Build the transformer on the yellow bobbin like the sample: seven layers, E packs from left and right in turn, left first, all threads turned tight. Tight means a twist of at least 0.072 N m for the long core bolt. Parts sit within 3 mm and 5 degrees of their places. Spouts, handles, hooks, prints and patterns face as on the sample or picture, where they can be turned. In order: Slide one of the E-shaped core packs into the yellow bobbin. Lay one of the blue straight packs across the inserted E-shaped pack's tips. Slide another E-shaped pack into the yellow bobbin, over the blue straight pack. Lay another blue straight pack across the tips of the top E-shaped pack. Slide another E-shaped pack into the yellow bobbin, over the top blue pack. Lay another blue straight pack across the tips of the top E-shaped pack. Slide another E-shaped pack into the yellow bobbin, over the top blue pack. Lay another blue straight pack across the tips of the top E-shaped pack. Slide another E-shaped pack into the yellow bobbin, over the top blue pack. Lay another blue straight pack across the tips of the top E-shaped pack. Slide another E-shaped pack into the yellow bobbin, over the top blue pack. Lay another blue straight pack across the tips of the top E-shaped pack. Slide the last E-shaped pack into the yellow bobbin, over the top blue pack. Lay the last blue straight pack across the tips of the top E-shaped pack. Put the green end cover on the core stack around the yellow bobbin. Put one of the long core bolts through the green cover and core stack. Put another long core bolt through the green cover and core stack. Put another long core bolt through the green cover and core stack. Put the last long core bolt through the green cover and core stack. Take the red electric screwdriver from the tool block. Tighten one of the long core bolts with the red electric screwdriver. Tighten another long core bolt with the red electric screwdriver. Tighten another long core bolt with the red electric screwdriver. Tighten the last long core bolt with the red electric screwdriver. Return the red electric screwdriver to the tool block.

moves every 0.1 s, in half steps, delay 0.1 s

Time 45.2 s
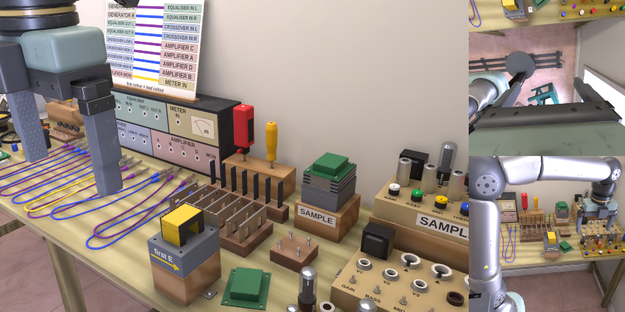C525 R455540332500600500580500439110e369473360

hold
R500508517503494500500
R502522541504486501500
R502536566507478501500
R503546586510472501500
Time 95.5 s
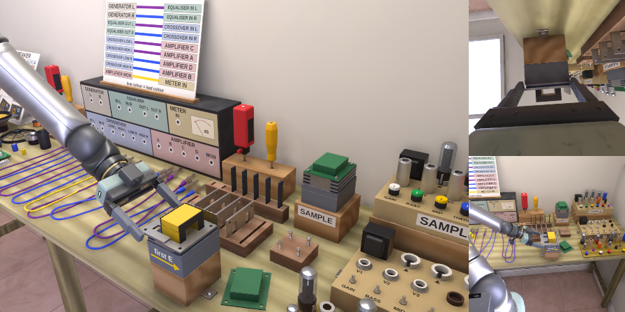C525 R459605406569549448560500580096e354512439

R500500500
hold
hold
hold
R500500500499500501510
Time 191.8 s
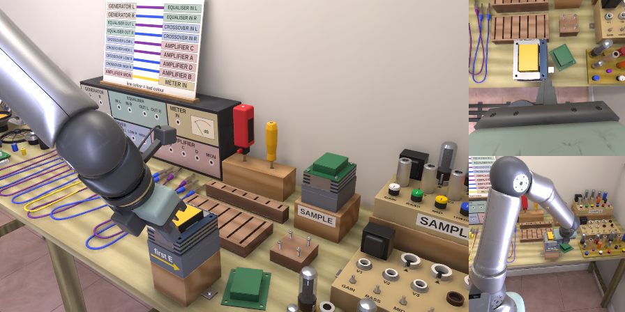C525 R469593381526588540585499447000e389479363

R574486527485472507540
R575500531485472507527
R573510534486472506500
R561536529489476503500
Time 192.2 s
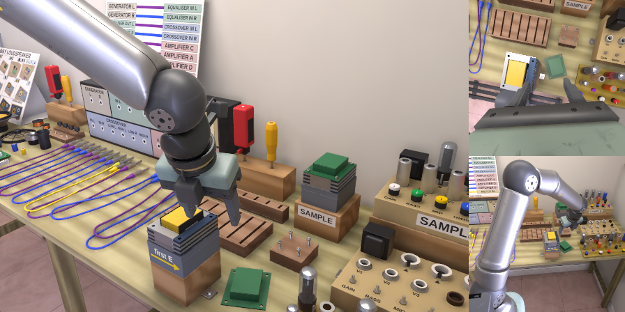C525 R486588386512594533594500467067e402486368

R546566522492482503500e567554529
R524586512496490501500
R509592506
R500594497
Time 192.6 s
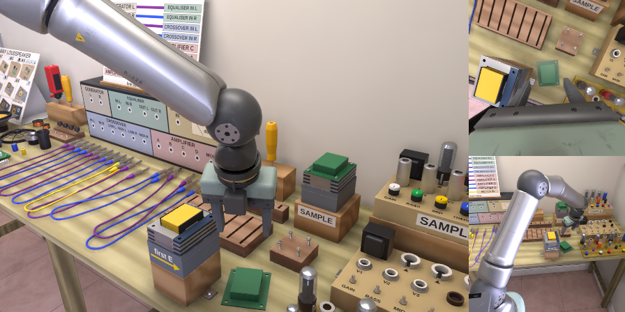C525 R496604391505596527598501481067e419499374

R500590497
R500570500
R500548500
R500524500
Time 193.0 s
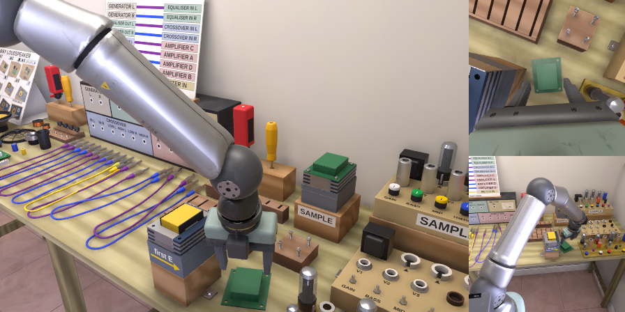C525 R496621391505596528598500481067e424505373

R500508500
hold
hold
R500500500
hold
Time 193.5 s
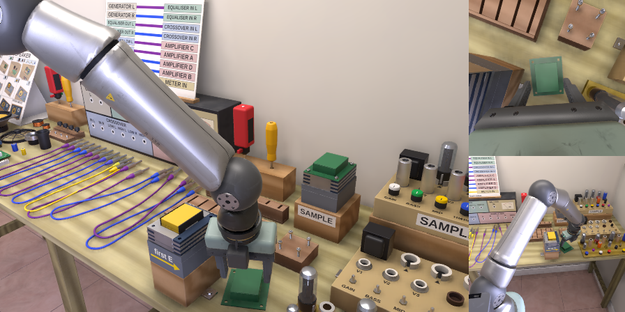C525 R496624391505596528598500481067e426507373

hold
R500516497
R500530497
R500534497499500501500
R500528497
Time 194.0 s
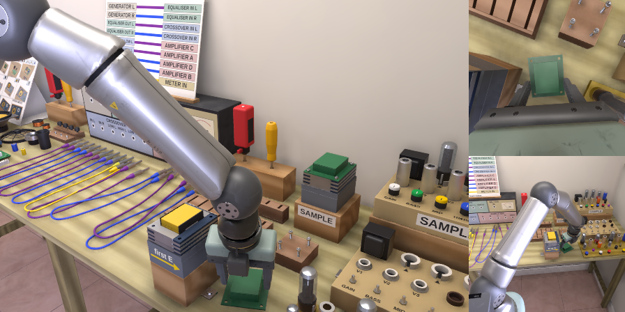C525 R496629391505596527598501481067e428510373

R500516497
R500506500
hold
R500500500500498500497
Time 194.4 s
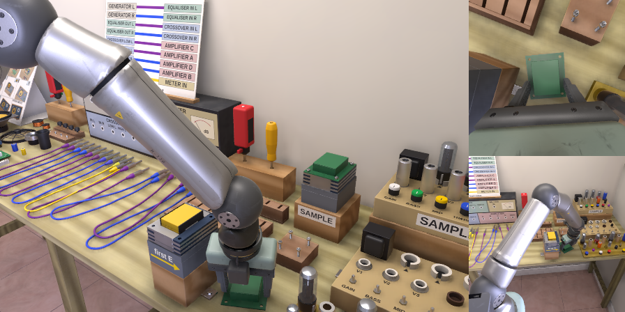C525 R496631390505596527598501481067e429511373

hold
R500500500500500500497
hold
R500500500500500500497
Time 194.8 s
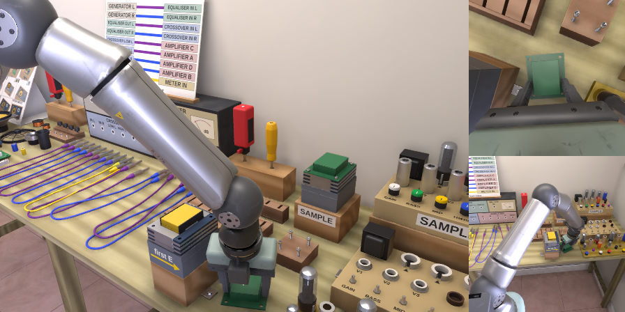C525 R496631390505596527598501481061e429511373

hold
R500500500500500500497
hold
R500500500500500500497
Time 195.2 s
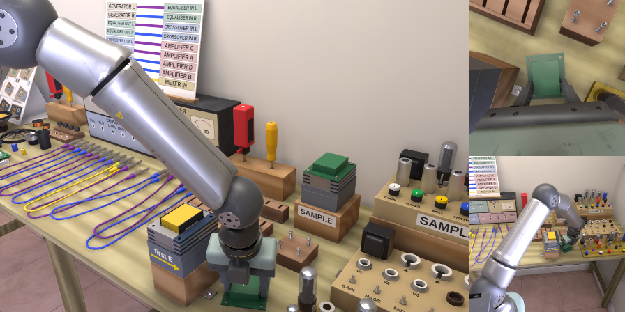C525 R496631390505596527598501481055e429511373

hold
R500500500500500500497
hold
R500496500500500500497
R500476500
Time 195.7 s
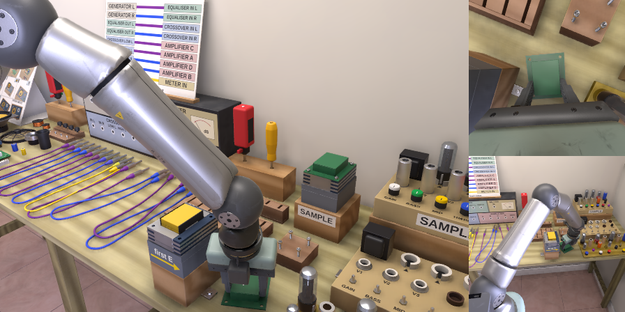C525 R496631390505596527598501481052e429511373

R500450500
R500426500
R500410500
R500402500
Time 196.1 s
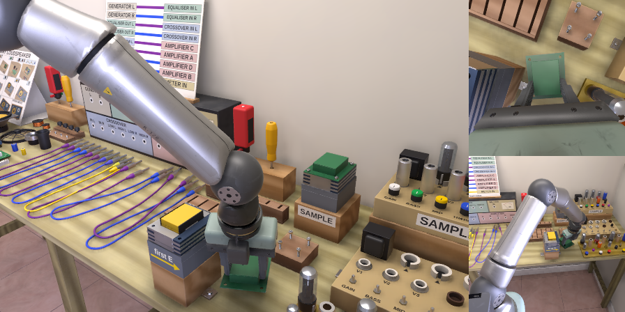C525 R496619390505596527598500481052e425506373

R500402500e458460506
R500404500500500500500
R494408503500502500500
R475424503500512500500
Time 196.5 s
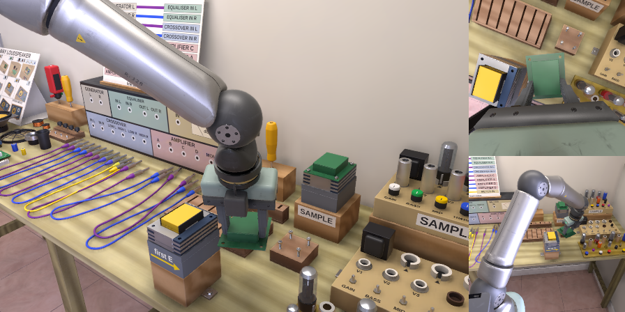C525 R496594391505596527598500480052e413494373

R452446509500522500500
R435472515500528500500
R428492514500532500500
R427500515500534500500
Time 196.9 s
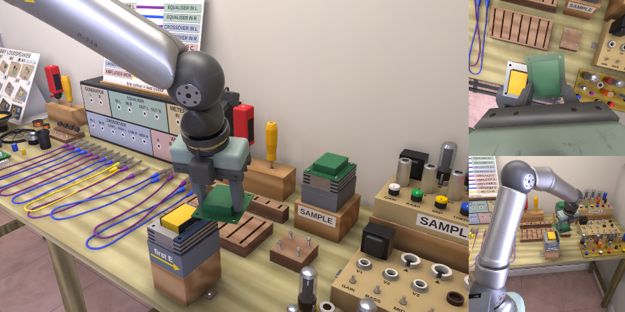C525 R484587393510596526593500464052e402486374

R428500514500532500500
R437504511501528501500
R449508509500524503500
R469518506499514501500
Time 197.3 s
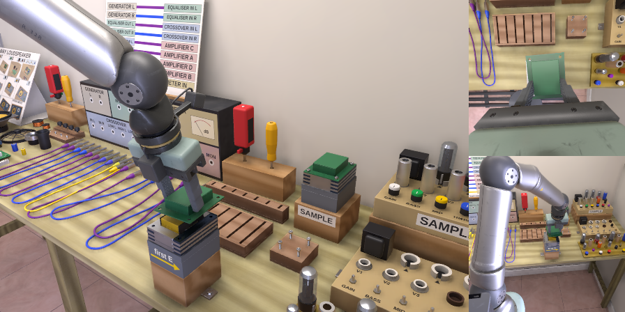C525 R469587396516596523582500443052e388479374

R487526504
R497518500
R500506500
hold
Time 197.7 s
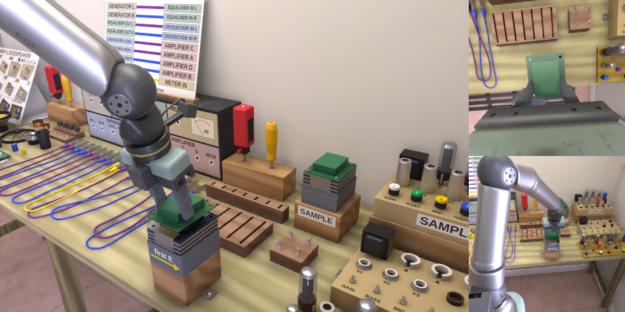C525 R466591396516596522580500440052e386479375

hold
hold
hold
R501508499
R501518499500502500500
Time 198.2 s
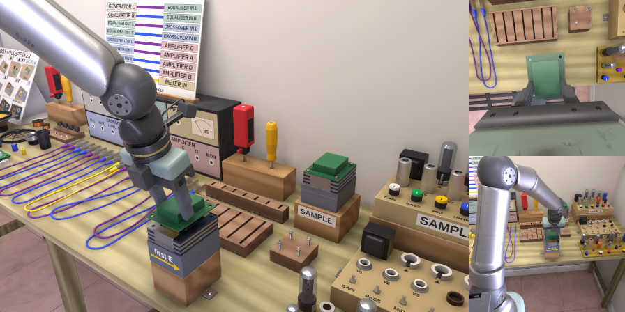C525 R467592396516596522580500440052e387479375

R500522500
R499528499
R499530499
hold
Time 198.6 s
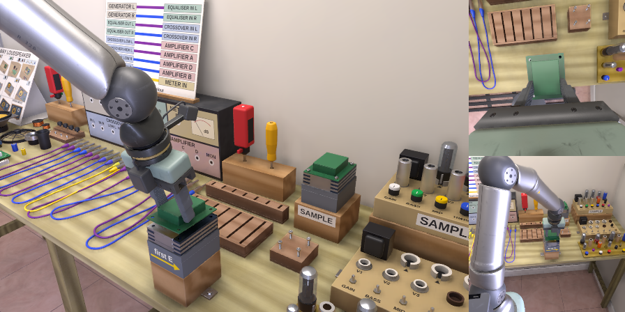C525 R467595396516596521579500439052e389480375

hold
hold
hold
R500500500
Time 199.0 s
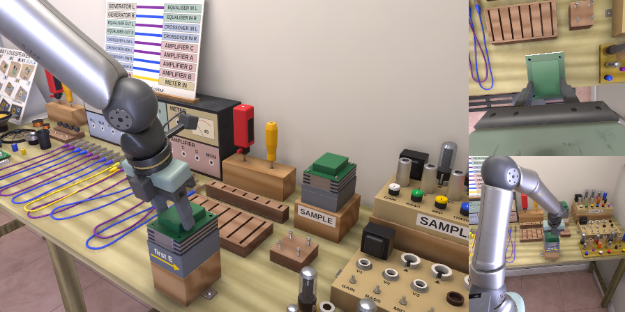C525 R467596396517596522579500439052e389480375

R500500500500500500540
R500500500500500500540
R500500500500500500531
hold
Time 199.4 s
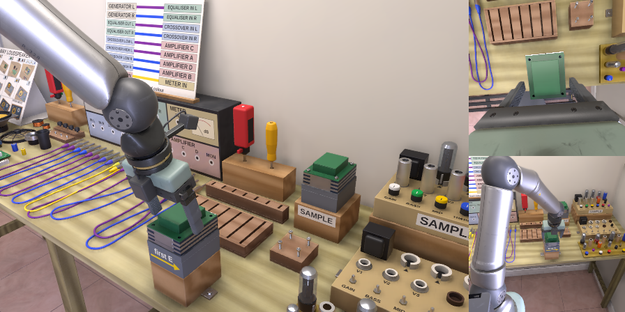C525 R467596396517596522579500439093e389480375

hold
hold
R500502500499500501500
R503510503493500504500
R504522507486500512500
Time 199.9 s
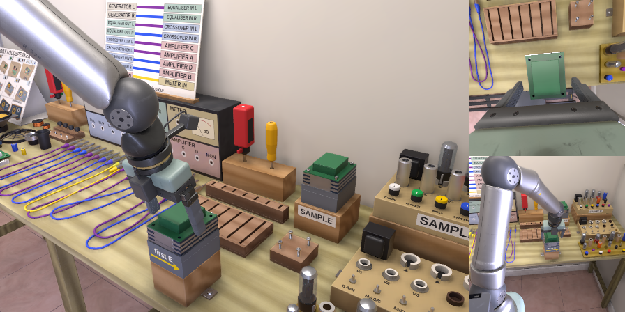C525 R467597396516597521579500439101e389480376

R507532510479500516500
R507534510476500519500
R507528507479500516500
R506518506485500510500
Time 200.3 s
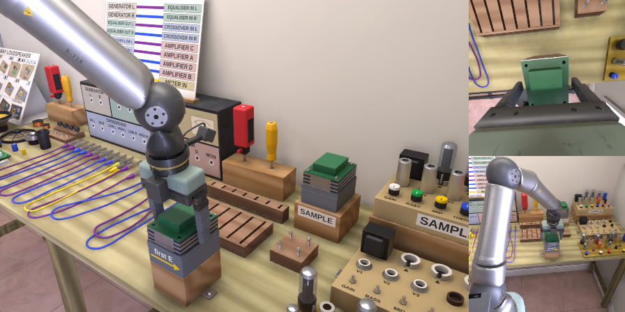C525 R468604398502600504579500439101e398487387

R503508503
R500504500499500501500
hold
hold
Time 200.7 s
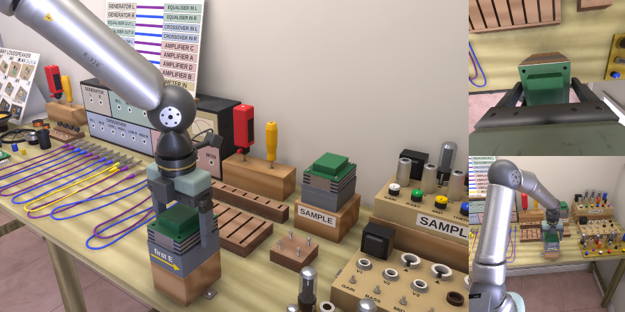C525 R469605398500600500579500439101e400489389

R500500500500500500474
hold
hold
hold
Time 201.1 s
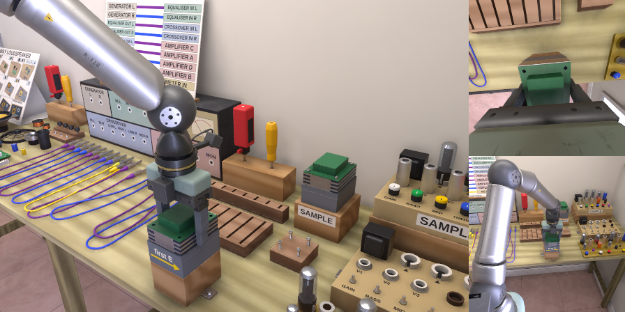C525 R469605398500600500579500439080e400489389

R501500501500500500520
hold
hold
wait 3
R499474499500498500500
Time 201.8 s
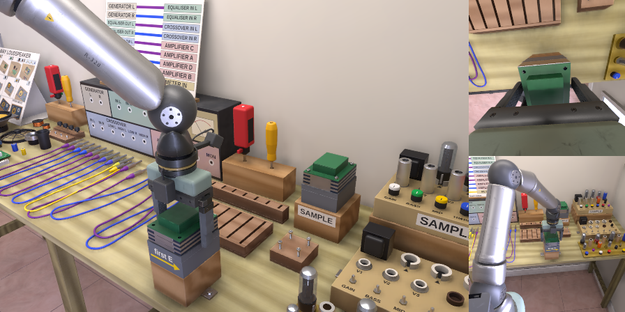C525 R469605399500600500579500439100e400489389

R500446500500496500500
R509426503499494499500
R526424508500490500500
R553456518500486500500
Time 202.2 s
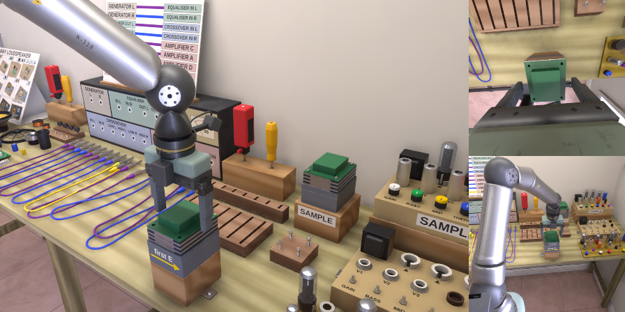C525 R470593399500600500582500442100e395485386

R582492527500482500460
R597512532500482500460
R595516531500482500460
R592524528500480500465e573568526
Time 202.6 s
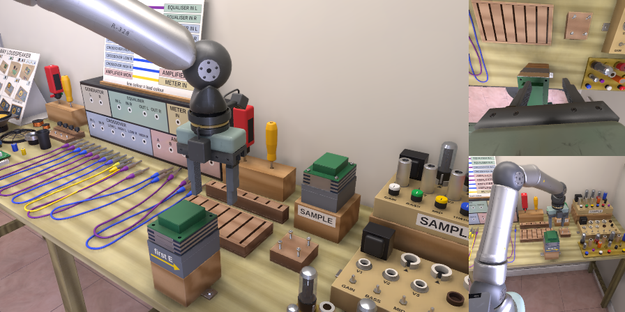C525 R488590405500600500588500453060e409496390

R588536527500482500500
R575554526501484499500
R563572519501484499500
R548584516501486499500
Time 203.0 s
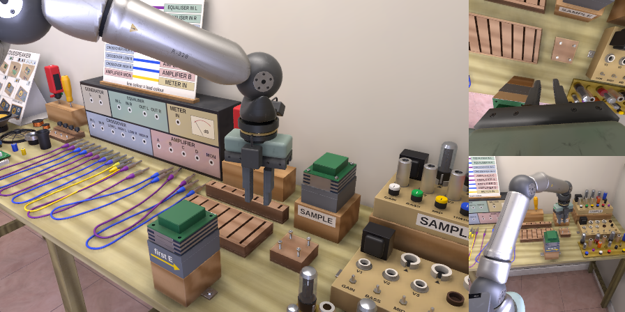C525 R505598410499600500594501465025e421509394

R536588512500490497500
R523574508500494497500
R513556504500496500500
R507542501
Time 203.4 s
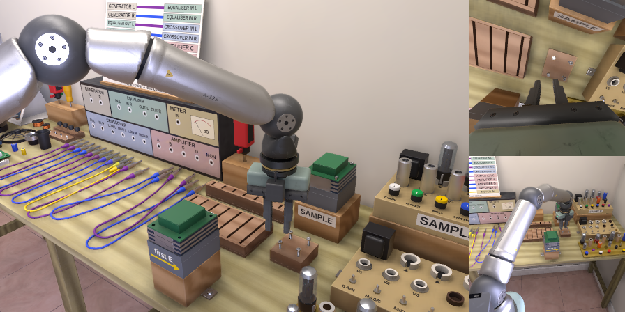C525 R513617413500600500596500473025e432526395

R503534500
R500520500
hold
hold
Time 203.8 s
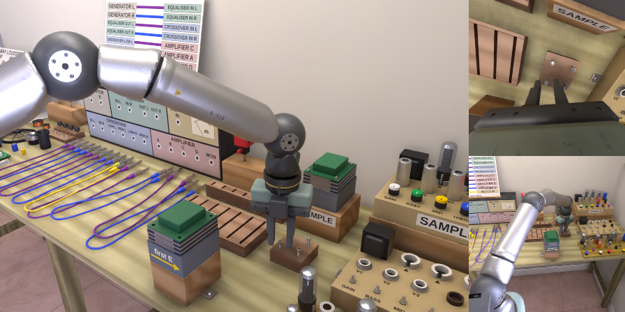C525 R514623413500600500596500473025e433528396

hold
hold
R500500500500500500475
hold
hold
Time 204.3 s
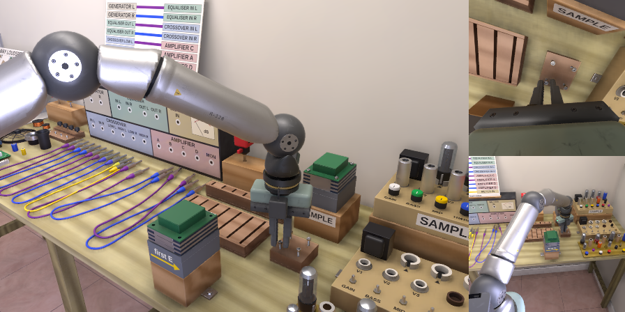C525 R514623413500600500596500473008e433528396

hold
R500486500
R499460501
R494432500500498500500
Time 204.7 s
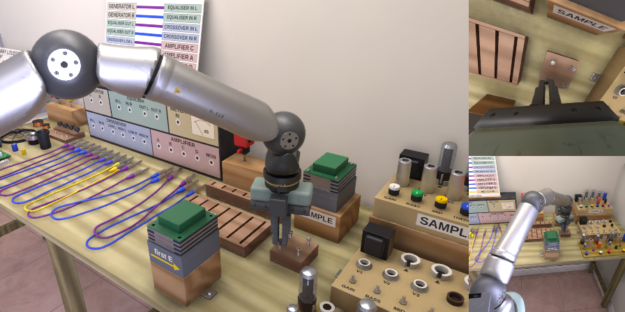C525 R514619413500600500596500473008e432526395

R489412497500492500500
R483400495500488500500
R482398493500488500500
R474402489500486500500
